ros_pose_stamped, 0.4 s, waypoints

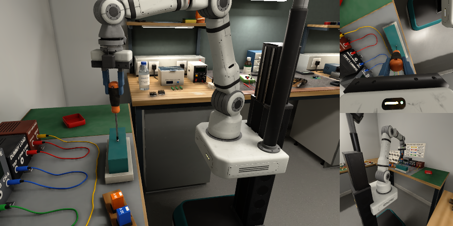R 525 183 263, 1 0 -100, -97 24 -1, 31. Base. Camera 478 882 481, -17 -90 -39, -98 17 2
pose: {position: {x: 0.5254, y: 0.1826, z: 0.2627}, orientation: {x: -0.617, y: 0.787, z: -0.002, w: 0.005}}
gripper: {position: 0.0308}
base: {forward: 0.0000, left: 0.0000, turn_left: 0.000}

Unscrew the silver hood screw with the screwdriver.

pose: {position: {x: 0.5287, y: 0.1832, z: 0.2576}, orientation: {x: -0.918, y: 0.396, z: -0.004, w: 0.001}}
gripper: {position: 0.0211}
